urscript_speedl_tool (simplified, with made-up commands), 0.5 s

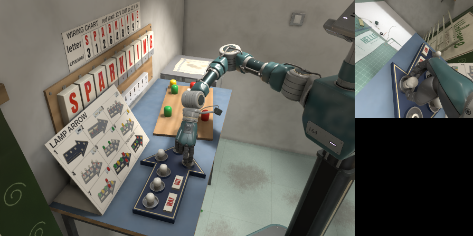R 67 694 781, -1 100 1, -20 1 -98, 35, tips 15 22 124, 24 72 126, 6 72 125, -10 40 66, -21 39 59. Base. Camera 758, 2 55 83, 100 -3 0

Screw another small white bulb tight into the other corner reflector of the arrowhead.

speedl(in_tool([0.000, 0.003, 0.001, -0.01, -0.02, -1.81]), a=5)
rq_move(161)
set_thumb([0.000, 0.000, 0.000])
set_index([0.000, 0.000, 0.000])
set_middle([0.000, 0.000, 0.000])
set_ring([0.000, 0.000, 0.000])
set_little([0.000, 0.000, 0.000])
set_base([0.000, 0.000, 0.000])
